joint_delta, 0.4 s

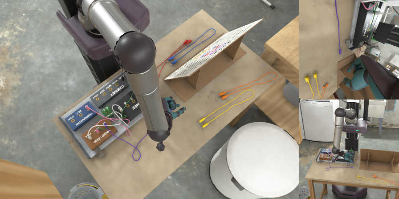R joints 11 68 -1 92 39 63 96, 437 73 104, 16 87 -47, -86 -10 -49, 10, tips 15 29 124, 15 64 125, 6 44 74, -10 40 66, -22 39 59. Torso joints 866. Base. Camera 696 -234 1149, -33 21 -92, 63 77 -5

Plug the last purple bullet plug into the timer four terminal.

R456562453398446675668501t500500500i500500500m500500500r500500500l500501500 B500500500
